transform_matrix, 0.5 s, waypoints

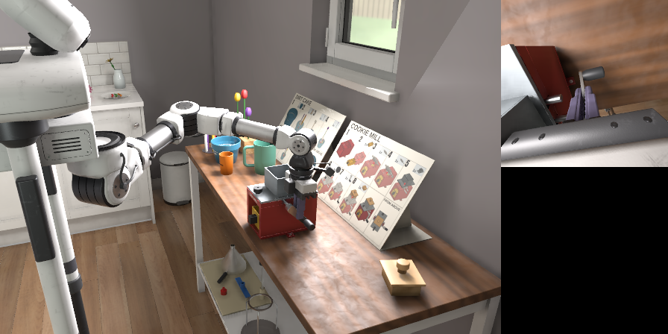R 768 -5 98, -2 0 -100, -2 -100 0, 5. Base. Camera 221 -987 716, 34 86 -39, 93 -38 -1
matrix: 1.000 -0.021 -0.016 0.768 -0.021 -1.000 0.000 -0.005 -0.016 0.000 -1.000 0.098; gripper: 0.005
base: 0.000 0.000 0.000

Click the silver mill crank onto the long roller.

matrix: 1.000 -0.018 -0.016 0.768 -0.018 -1.000 0.003 -0.014 -0.016 -0.003 -1.000 0.098; gripper: 0.000
base: 0.000 0.000 0.001
